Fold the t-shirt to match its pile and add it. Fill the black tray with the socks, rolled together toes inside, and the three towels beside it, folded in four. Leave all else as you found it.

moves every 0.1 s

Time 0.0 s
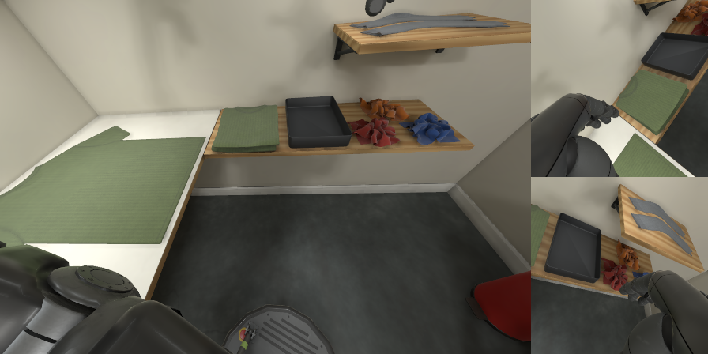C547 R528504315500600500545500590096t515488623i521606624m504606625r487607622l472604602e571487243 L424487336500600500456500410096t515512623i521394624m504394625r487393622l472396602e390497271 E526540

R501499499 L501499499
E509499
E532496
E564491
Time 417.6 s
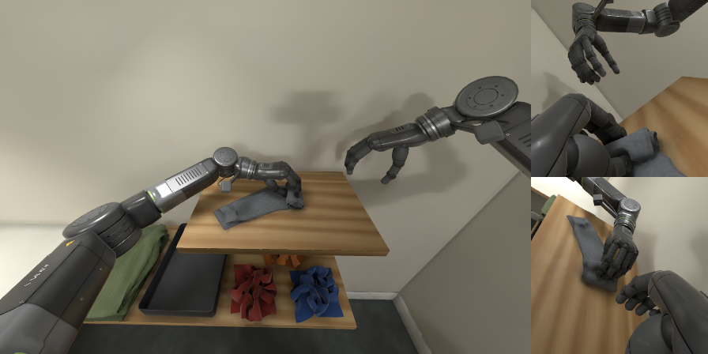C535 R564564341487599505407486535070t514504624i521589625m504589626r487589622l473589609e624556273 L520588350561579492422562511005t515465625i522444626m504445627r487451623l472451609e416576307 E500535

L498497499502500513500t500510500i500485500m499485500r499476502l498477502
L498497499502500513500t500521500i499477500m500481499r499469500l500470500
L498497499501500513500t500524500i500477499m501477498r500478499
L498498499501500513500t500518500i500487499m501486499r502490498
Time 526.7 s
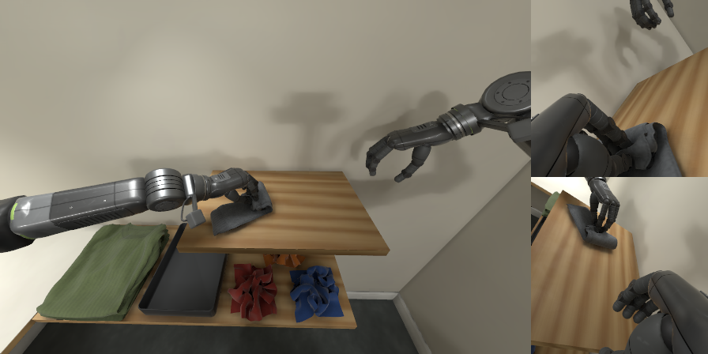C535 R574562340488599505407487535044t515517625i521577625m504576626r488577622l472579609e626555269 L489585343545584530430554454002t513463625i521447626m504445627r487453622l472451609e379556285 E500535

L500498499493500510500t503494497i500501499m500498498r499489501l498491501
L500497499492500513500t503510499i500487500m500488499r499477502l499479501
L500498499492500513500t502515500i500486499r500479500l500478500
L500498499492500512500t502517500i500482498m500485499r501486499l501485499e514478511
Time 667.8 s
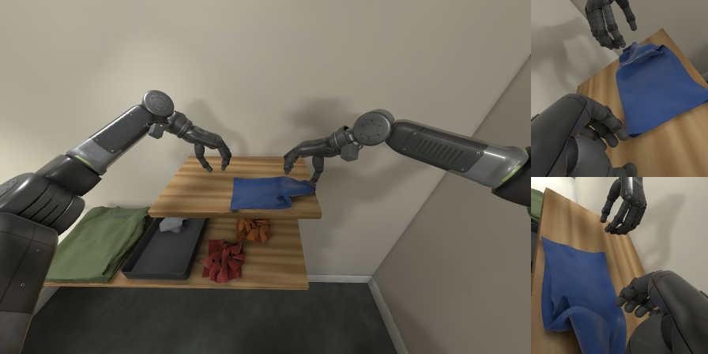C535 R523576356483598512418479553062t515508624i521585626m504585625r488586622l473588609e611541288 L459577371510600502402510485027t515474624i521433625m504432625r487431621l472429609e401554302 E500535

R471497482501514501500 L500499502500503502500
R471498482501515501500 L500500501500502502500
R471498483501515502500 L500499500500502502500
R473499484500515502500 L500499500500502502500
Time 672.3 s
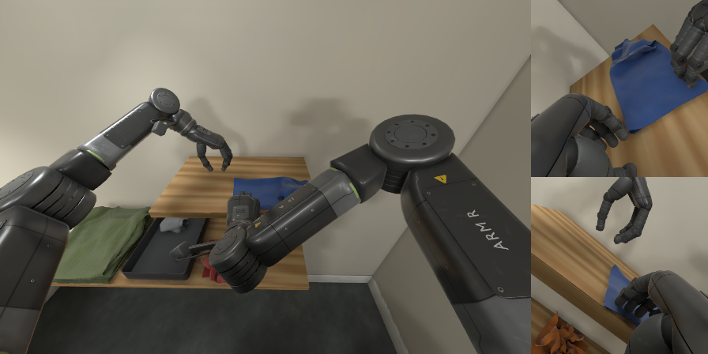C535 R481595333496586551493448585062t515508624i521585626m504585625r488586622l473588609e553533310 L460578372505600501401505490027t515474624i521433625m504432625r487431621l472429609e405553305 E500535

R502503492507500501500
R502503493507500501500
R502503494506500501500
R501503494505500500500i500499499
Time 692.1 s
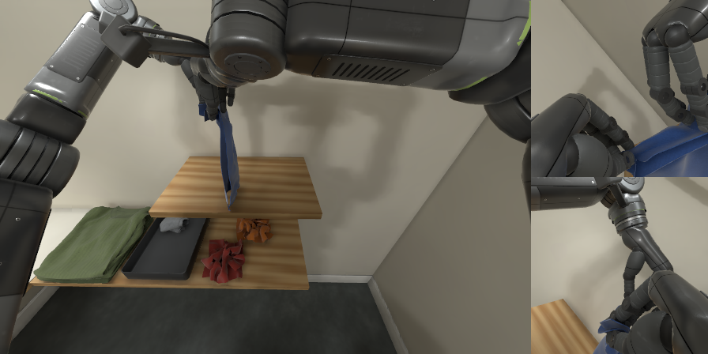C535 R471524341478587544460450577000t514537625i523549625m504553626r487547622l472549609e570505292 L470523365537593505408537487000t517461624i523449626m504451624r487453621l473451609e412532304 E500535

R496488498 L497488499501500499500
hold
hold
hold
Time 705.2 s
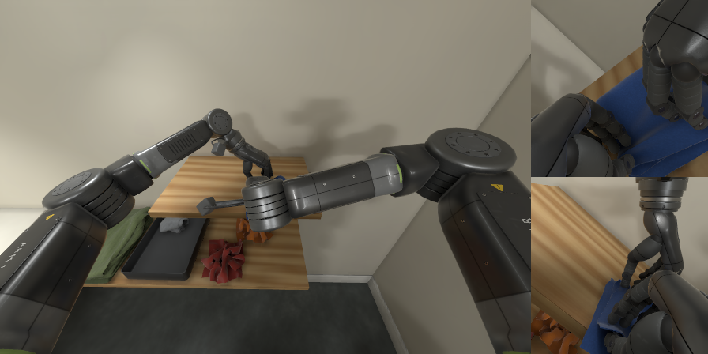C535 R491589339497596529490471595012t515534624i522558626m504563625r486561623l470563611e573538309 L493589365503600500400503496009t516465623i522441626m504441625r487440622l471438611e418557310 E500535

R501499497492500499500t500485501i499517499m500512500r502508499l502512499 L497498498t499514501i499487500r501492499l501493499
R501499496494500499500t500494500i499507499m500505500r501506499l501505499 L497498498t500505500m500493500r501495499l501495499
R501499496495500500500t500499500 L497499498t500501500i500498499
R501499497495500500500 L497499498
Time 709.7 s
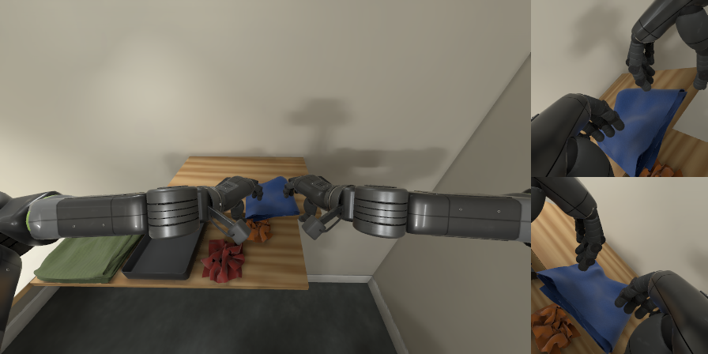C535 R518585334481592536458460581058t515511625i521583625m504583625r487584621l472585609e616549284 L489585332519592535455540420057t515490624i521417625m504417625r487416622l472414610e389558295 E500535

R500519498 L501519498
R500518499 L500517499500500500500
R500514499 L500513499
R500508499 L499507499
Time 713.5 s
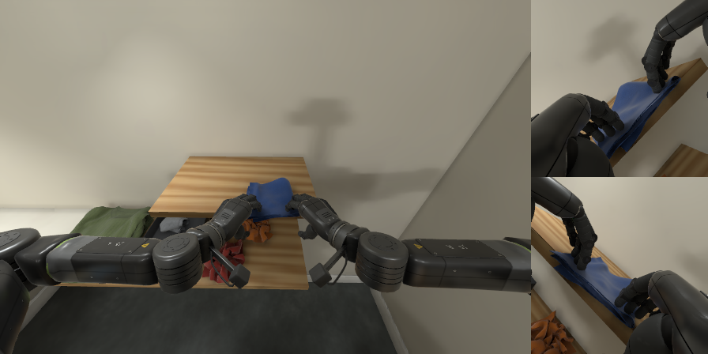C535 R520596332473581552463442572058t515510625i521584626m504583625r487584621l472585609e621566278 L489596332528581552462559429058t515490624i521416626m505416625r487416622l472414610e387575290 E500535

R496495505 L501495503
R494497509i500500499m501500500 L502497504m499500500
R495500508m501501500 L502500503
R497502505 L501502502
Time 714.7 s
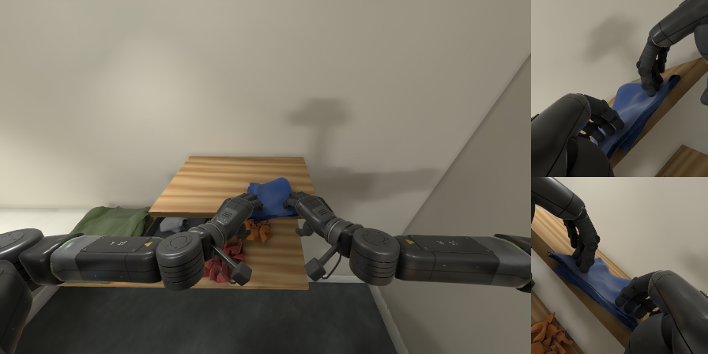C535 R519596334473581552463441572060t515510625i521586626m504585626r487584621l472585609e620566280 L490596333528581552462559429060t515490624i521415625m504415625r487416622l472414610e387576290 E500535

R504500492i500497500m499498500 L498501495i500502500
R504500493i500496500 L498500495i500503500m500503500
R503500494m499497500 L497500496
R502500496m500497499 L498501496m500504500
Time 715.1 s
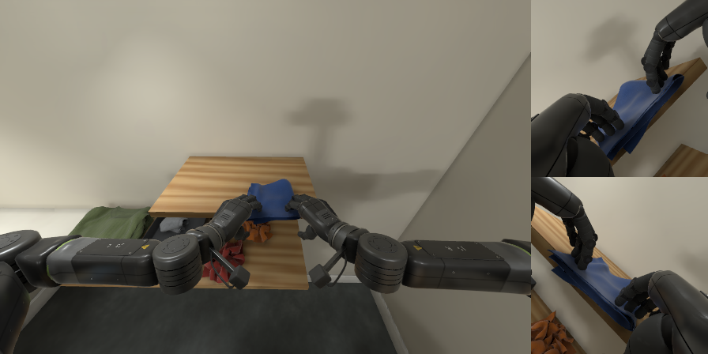C535 R520596331472581552462441572060t515510625i521585626m504585626r487584621l472585609e621567278 L489596331528581552462559429059t515490624i521416625m504415626r487416622l472414610e386576290 E500535

Ri500495499 Li499503501
R501500499m500497499
Rm500497500 L499501499m499505499
Ri499496500m500497500 Li500503500
hold
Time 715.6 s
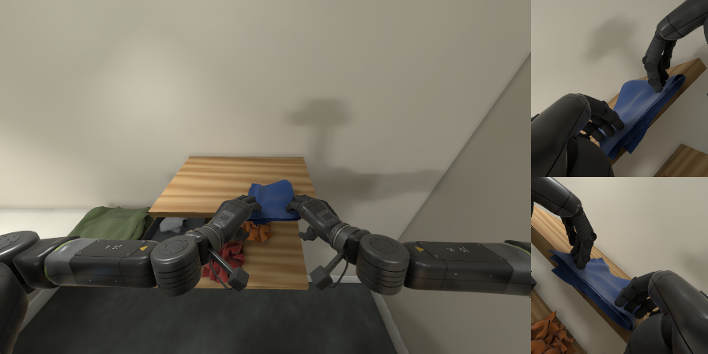C535 R520596331472581552462441571058t515510625i521583625m504584625r487584621l472585609e621567278 L489596331528580552462560429059t515490624i521416626m504416625r487416622l472414610e386576289 E500535

R500501499502500501500 L499502500501500499500
R500502500506500503500 L499503500505500497500i500503500
R500504500510501505500 L499504500509499495500m500504500
R500505501513501507500e502520491 L500506500512499493500e497520488
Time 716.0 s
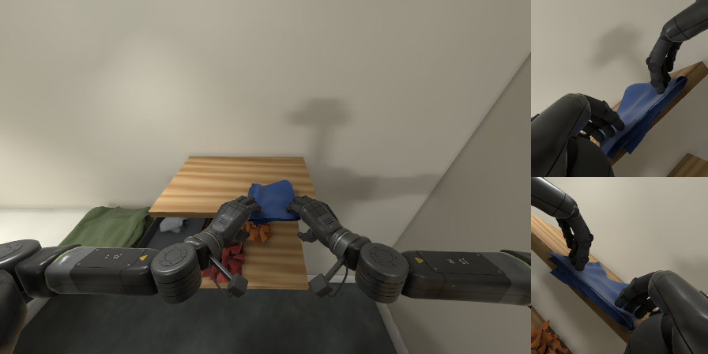C535 R520597331469574560466433566057t515510625i521582625m504583625r487584621l472585609e622570276 L489597331532574559465567435057t515490624i521417626m504418625r487416622l472414610e385579287 E500535

R500506501515501508500e501522490 L500507501514500492500
R500506501515500508500i500498500 L500507501514500492500
R499506501512500507500 L500506501512500493500m500502500
R500504502509500505500i500499500 L500505502509500495500
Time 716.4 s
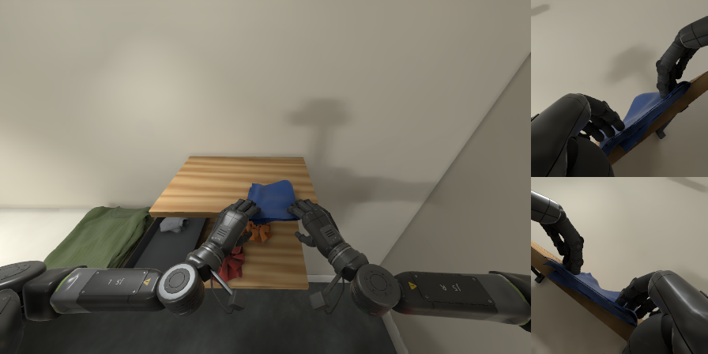C535 R519598332462559572473419552057t515510625i521582625m504583625r487584621l472585609e622579273 L490598332539559571473581448057t515490624i521418626m504418625r487416622l472414610e385588282 E500535

R499503501506500503500m500499500 L500504501506500497500m500501500
Li500501499
R500501501501500501500i500499500
hold
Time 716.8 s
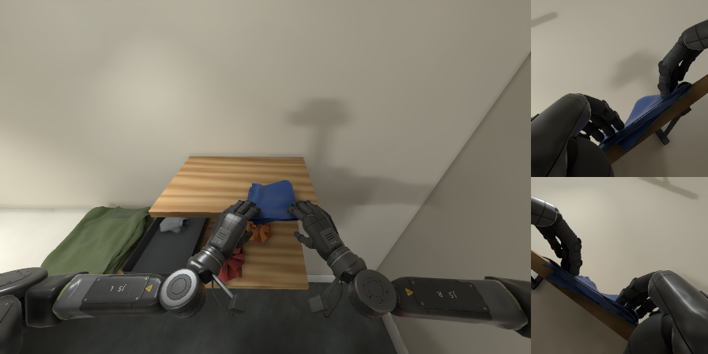C535 R519599332461554574475416548057t515510625i521583625m504583625r487584621l472585609e621581272 L490599333540555573474584451058t515490624i521417625m504417625r487416622l472414610e385590281 E500535

R500500501 Lm500501500
Rm499500500 Li499501500
hold
Rt500503500i500496500m500497500r500497500l500497500 Lt500497500i500504501m500504500r500503500l500501500
R500499501499500499500t500505500i500495500m500495500r500495500l500494500 L500499501499500501500t500495500i500506501m500505500r500505500l500503500
R500498501498500499500i500495500r500495500 L500498501t500495500r500505500
R499498501497500499500t500504500i500495500m500495500r500495500l500495500 L500498501498499502500t500495500i500505500m500505500r500505500l500503499
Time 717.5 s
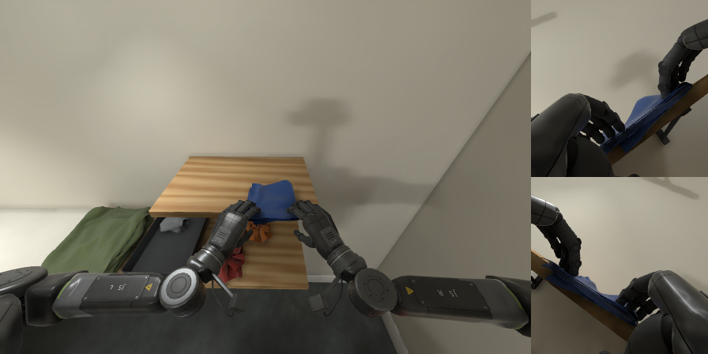C535 R519598333461555574474417549052t515514625i521581625m504581625r487580621l472580609e622581272 L490598333539555573474583451052t515486624i521419626m504419625r487420622l472417610e385590281 E500535

R499497501497500498500t500504500i500495500m500495500r500495500l500494500 L501497501497499502500t500496500i500505500m500505500r500505500l500503499
R499497501497500498500t500504500i500495500m500495500r500495500 L501497502497500502500t500496500i500506500m500505500r500505500l500504500
R499497502t500504500i500495500m500495500r500495500l500495500 L500497502497500501500t500496500m500505500r500505500l500506500
R499496502498500499500t500504500i500495500m500494500r500495500l500495500 L500497501497500501500t500496500i500506500m500506500r500505500l500506500
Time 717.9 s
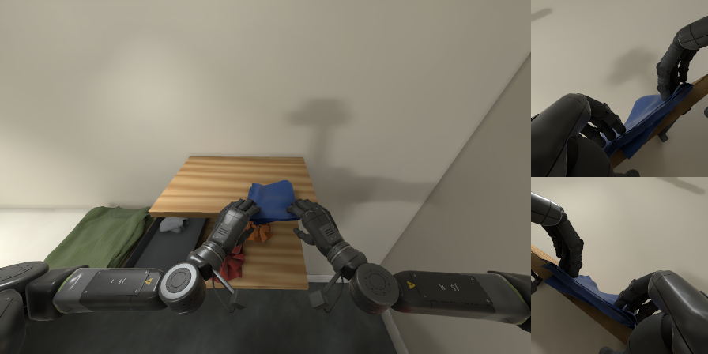C535 R519597333462558572473419552045t515518625i521578625m504578626r487575621l472575609e621579273 L490597333538558572472581449044t515482624i521423626m504423626r487425622l472420609e385588283 E500535

R499496502497500499500t500504500i500495500r500495500l500495500 L500497502497500501500t500496500i500507500m500506500r500505500
R499496502497501498500t499504500i500495500m500494500r500495500l500495500 L501497502497500501500t500496500i500507500m500506500r500505500l500505500
R499496501497501498500t499505500i500495500m500494500r500495500l500495500 L501497502497500501500t500496500i500508499m500506499r500505500l500505500
R499496502t500505500i500494500m500494500r500495500l501495500 L500497502497500502500t500496500i500508499m500506499r500505500l500505500
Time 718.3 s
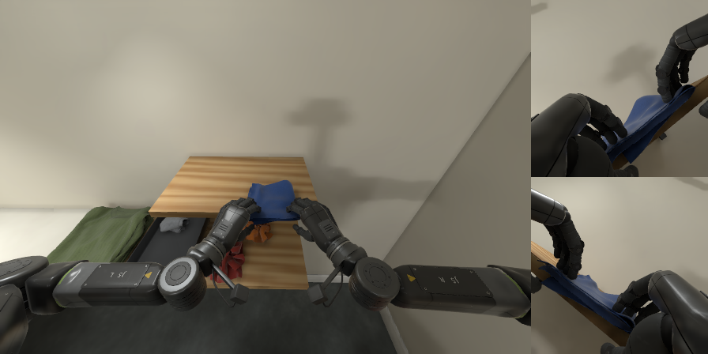C535 R519596334464562570471421555034t515523625i521572626m504572626r487568621l472568609e621577274 L490596334537562569471579445033t515477624i521429626m504428626r487432622l472428609e386587284 E500535

R499496502498500499500t500505500i500494500m500493499r500495500l501495500 L500497501t500496500i500508499m500506499r500505500l500505500
R499496502497500499500t500505500i500494500m500493499r500495500l500495500 L501497501498500502500t500496500m500506500r500505500l500505500
R499496502497500499500t500505500i500494500m500493500r500495500l500495500 L501497501497500501500t499496500i500507500m500505500r500506500l500505500
R498497502498500499500t500505500i500493500m500494500r500495500l500495500 L501497502497500501500t499495500i500507500m500506500r500506500l500505500
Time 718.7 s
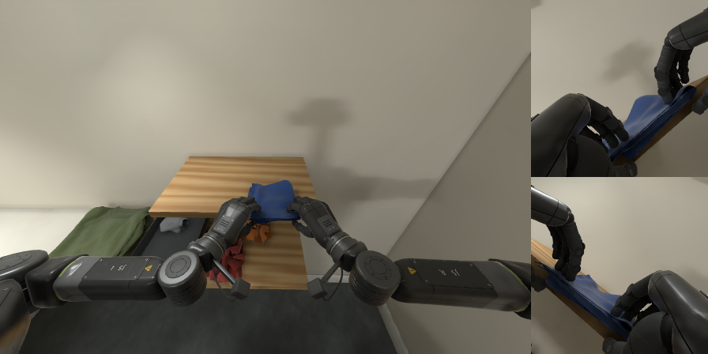C535 R518595334465565568470424557022t515529625i521566626m504566626r487562621l472562609e621575275 L491594334536565567469576443023t515472625i521434626m504434626r487438622l472434609e386584286 E500535

R498497501498500498500t500505499i500493499m500493499r500495500l500495500 L501497501497500501500t500495500i500507500m500506500r500506500l500505500
R499496501497500498500t500505500i500493499m500493499r500495500l500495500 L501496502497500502500t500495500i500509499m500506500r500506500l500505500
R499496502t500505500i500493499m500493499r500495500l500495500 L501496502t500495500i500509499m500507499r500506499l501505500
R499495502498500499500m500493499r500495500l500495500 L501495502498500501500t500495500i500509499m500507499r500507499l501505500
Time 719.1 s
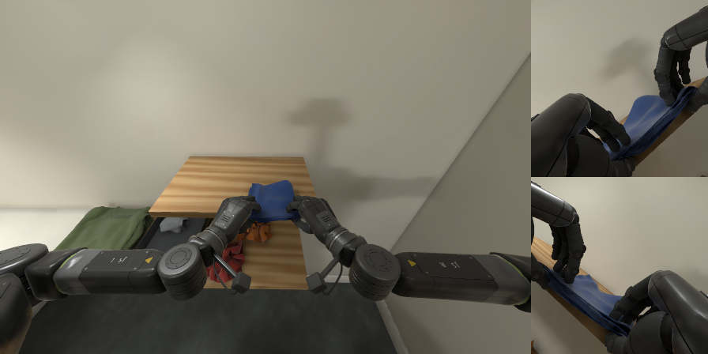C535 R518593335466567566469426560010t515535625i521560626m504560626r487556622l472555609e620573277 L491593335535567565468574441012t515467625i522440626m504440626r487444622l472440609e387582287 E500535

R499495501498500499500t500505500i500494500m500493499r500495500l500495500 L501495501498500501500t500495500i499509499m500507499r500506499l500505500e502490506
R499495501498500499500t500506500i500494500m500494500r500495500l500495500 L500496500498500501500t500494500i499507499m500506500r500505500l500505500e501491504
Ri500494499m501493499r500495500 L500497500t500493499i499503498m500506499r500505500l500505500
R500498499499500499500t500508499i500492499m501493499r500496500 L499498499m500506499l500505500
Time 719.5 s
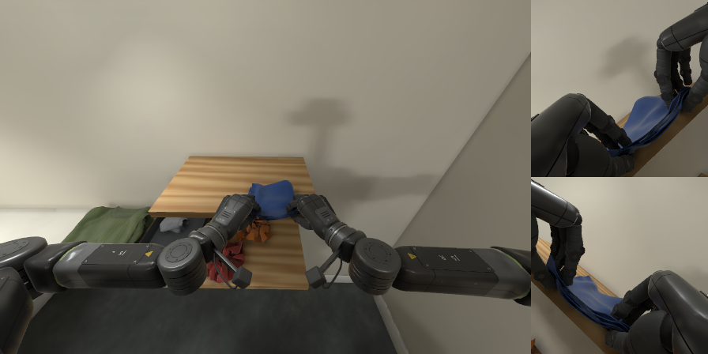C535 R518592335467569564468428561004t515537626i522556626m503555627r487550622l472550609e620572278 L491592335534569564467572439005t515465626i521444627m504445626r487451622l472447609e387580289 E500535

R500498499t500505499i500492499m501492499 Lt500496499m500507499l500505500
Rt500510497i499494498m500495498 Lt500495499i500503499m501503499r501500500l500502500
Rt501519494i498490496m500493496 Lt501488496i500507498m501504497
Rt502526491i498487495m500491495 Lt501480494i500510497m501505497
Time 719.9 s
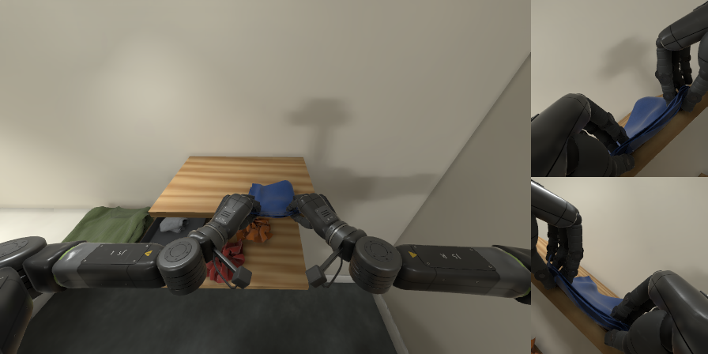C535 R518591335467570564468428562002t515537626i521555627m504554627r487547622l472549609e620571278 L491591335534569564467572439004t515464625i521443626m504446627r488452622l472450609e387579289 E500535

R500500499t502526490i499485494 L500499499t502476491i499513495m501507496r500501500
hold
L500500499l500501500
Lm500508496
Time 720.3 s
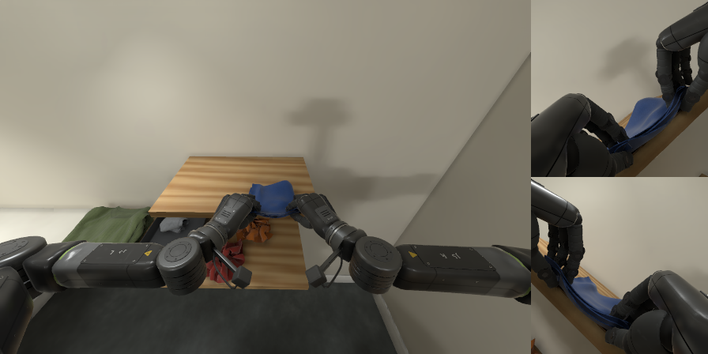C535 R518591335467570564468428562001t516539626i523555627m503553627r487547622l472549609e620571278 L491591335534569564467572439001t515461625i521443626m505445626r487452622l472450609e387579289 E500535

hold
Rt501525491
hold
hold
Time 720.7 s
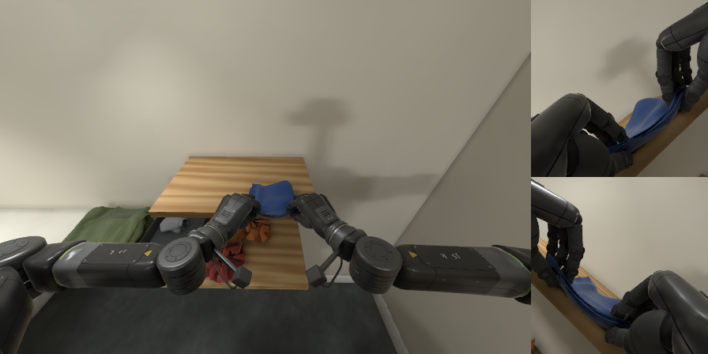C535 R518591335467570564468428562000t516539626i523555627m503553627r487547622l472549609e620571278 L491591335534569564467572439001t515461625i521443626m504446626r487452622l472451609e387579289 E500535

hold
hold
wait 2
R500495499 L499495500499500501500
R500488500499499500500 L500488500498501501500
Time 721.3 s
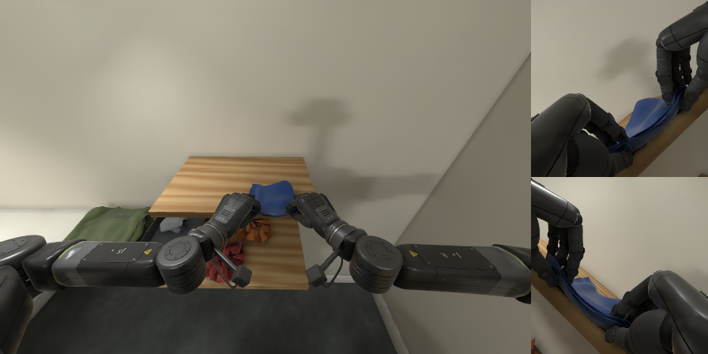C535 R518591335467570564468428562000t516539626i523555627m503553627r487547622l472549609e620571278 L491591335534570563467572439001t515461625i521443626m504446626r487452622l472451609e387579289 E500535

R500480500499498500500e503483500 L500479501498501501500
R500474501499498499500e503477501 L500473502498502501500
R499471502498498499500 L500471503
R499470504498498499500 L499470504499502501500
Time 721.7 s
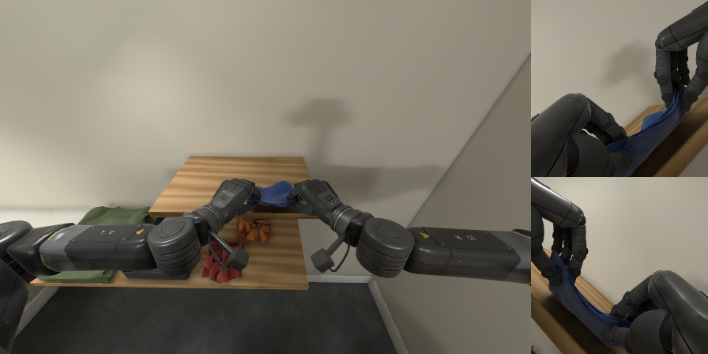C535 R517580336466572561465430563000t516540626i523555627m502553627r487547622l472549609e621563278 L491580337534572561465570438001t515460625i521444626m504446626r487452622l472451609e387571291 E500535

R500470504499498499500 L500471504498502501500
R500471504499498499500i497486495 L500471504498502501500e499475503
R500471502498498499500 L500471502498502501500e499475502
R500471500498498499500 L499471500498502501500e499476500
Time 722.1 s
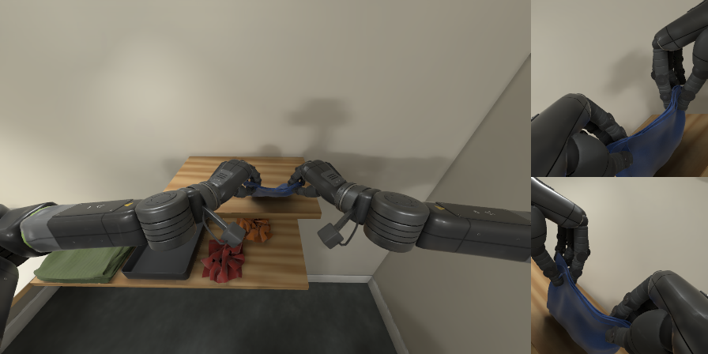C535 R517569338465574558463432563000t515539626i522555627m502553627r487547622l472549609e621555278 L491569338535574557462567437001t515460625i521444626m504446626r487452622l472451609e386562292 E500535

R500471498498498499500 L499471498498502501500e499477500
R500471498498498498500i498485494 L500471497498502501500e500477500
R500474497 L500474496
R499477496498499499500 L500477496499501501500
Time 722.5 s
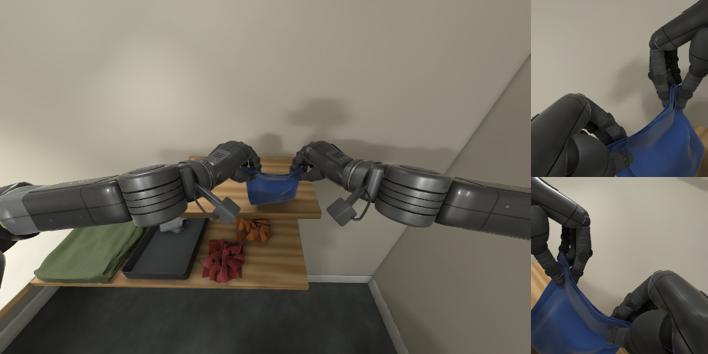C535 R518560337465575556460434564000t515539626i520555627m502553627r487547622l472549609e621547277 L492560338535576555460565436001t515460625i521444626m504446626r487452622l472451609e386553292 E500535

R500483496498499499500 L499483497499501501500
R500487497 L499487497499501501500
hold
R500497498
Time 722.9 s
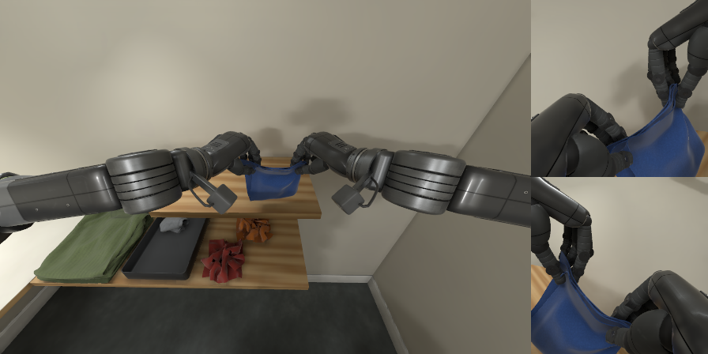C535 R518555337465577554459436565000t515539626i520555627m502553627r487547622l472549609e621544277 L491555337535577554458564436001t515460625i521443626m504446626r487452622l472451609e386550292 E500535

L500499499
hold
hold
hold
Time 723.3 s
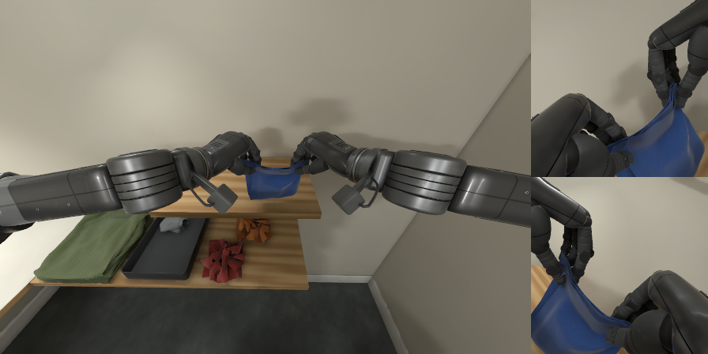C535 R518555336465577554459436565000t515539626i520555627m502553627r487547622l472549609e621544277 L491555337535577554458564435001t515460625i521444626m504446626r487452622l472451609e386550292 E500535

hold
L498499499
hold
hold
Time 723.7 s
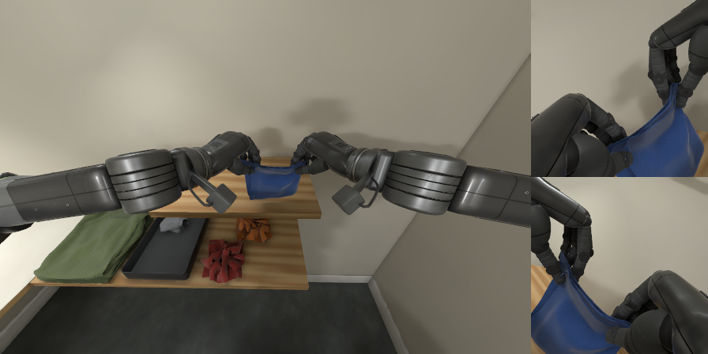C535 R518555336465577554459436565000t515539626i520555627m503553627r487547622l472549609e621544277 L491555337535577554458564436001t515460625i521443626m504446626r487452622l472451609e386550292 E500535

hold
hold
hold
hold
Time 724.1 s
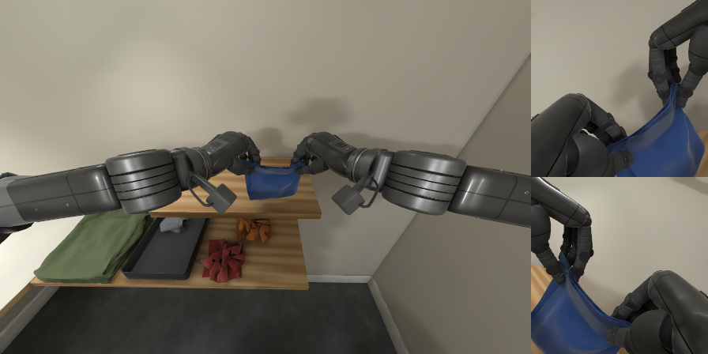C535 R518555336465577554459436565000t515539626i520555627m503553627r487547622l472549609e621544277 L491555337535577554458564436001t515460625i521443626m504446626r487452622l472451609e386550292 E500535

hold
B499503500
B497511500
B495523500
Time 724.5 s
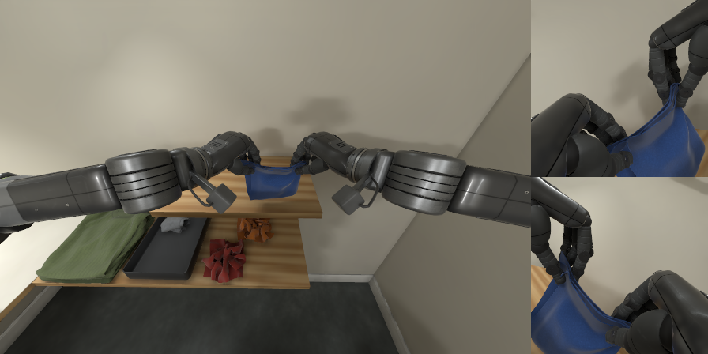C535 R517555336465577554459436565000t515539626i520555627m503553627r487547622l472549609e620544277 L491555337534577553458563435001t515460625i521443626m504446626r487452622l472451609e385550292 E500535

B492535501
B489545501
B487552501
B487556501
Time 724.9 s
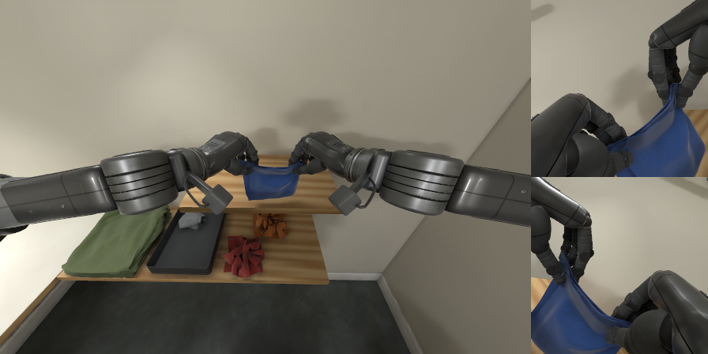C535 R517555336465577554459436565000t515539626i520555627m503553627r487547622l472549609e623544278 L490555337535577554458564435001t515460625i521443626m504446626r487452622l472451609e388550291 E500535

B487557501
B487556501
R503500501 B488552501
B489544500
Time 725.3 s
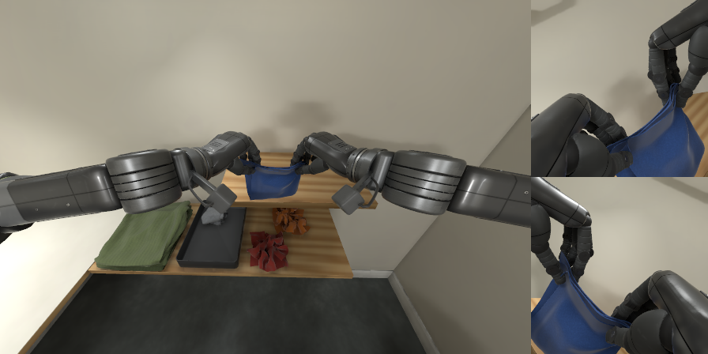C535 R518555336465577554459436565000t515539626i520555627m503553627r487547622l472549609e622544277 L491555337535577554458564436001t515460625i521443626m504446626r487452622l472451609e387550292 E500535

B491535500
B494525501
B497513501
hold
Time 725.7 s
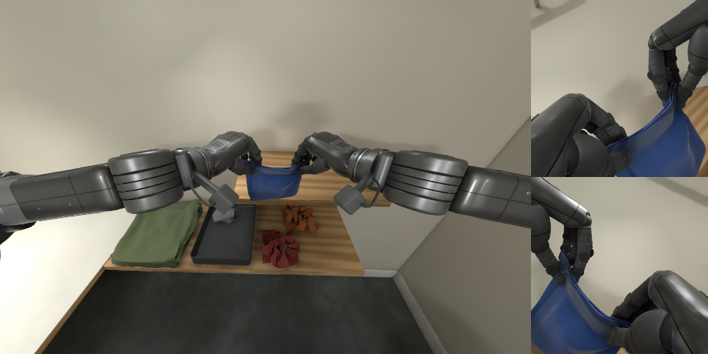C535 R518555337466577554459436565000t515539626i520555627m503553627r487547622l472549609e624544277 L492555337535577554458564436001t515460625i521443626m504446626r487452622l472451609e389550293 E500535

hold
hold
hold
hold
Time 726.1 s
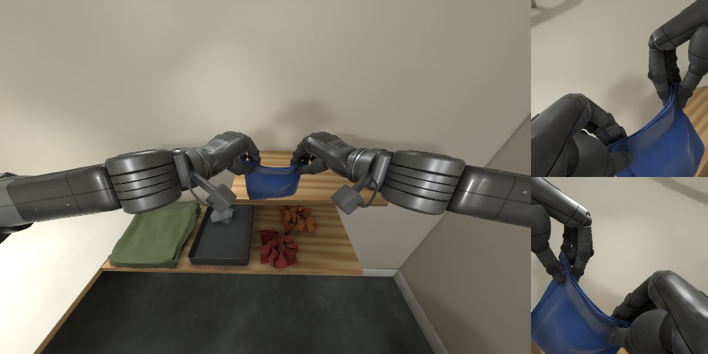C535 R517555336465577554459436565000t515539626i520555627m503553627r487547622l472549609e620544277 L491555337534577554458564435001t515460625i521443626m504446626r487452622l472451609e385550291 E500535

hold
hold
hold
hold
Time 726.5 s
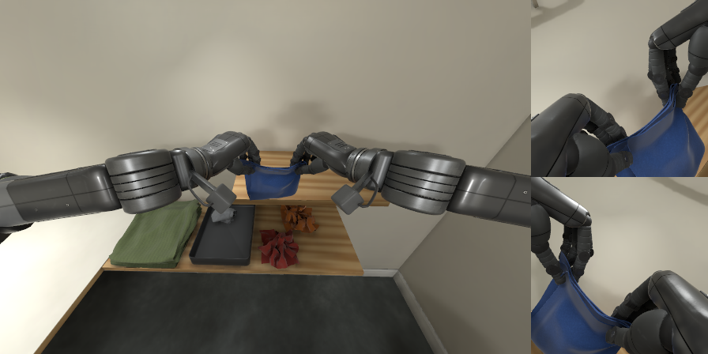C535 R517555336465577554459436565000t515539626i520555627m503553627r487547622l472549609e621544277 L491555337535577554458564436001t515460625i521443626m504446626r487452622l472451609e386550292 E500535

hold
hold
hold
hold
hold
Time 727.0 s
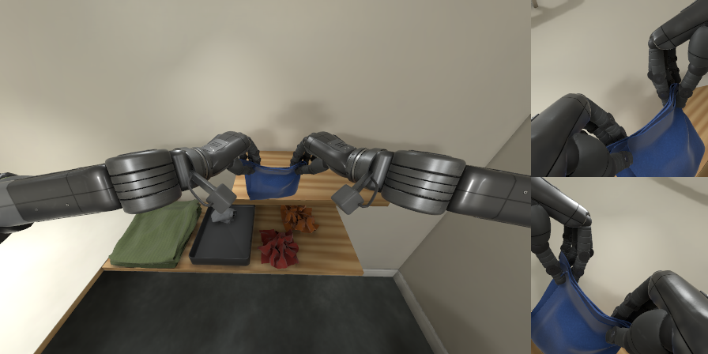C535 R517555336465577554459436565000t515539626i520555627m503553627r487547622l472549609e621544277 L491555337535577554458564436001t515460625i521443626m504446626r487452622l472451609e386550292 E500535

hold
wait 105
R494504499 L494504499
R487512498500499500500 L487512498500501500500
R479522498499499499500 L479522498499502501500
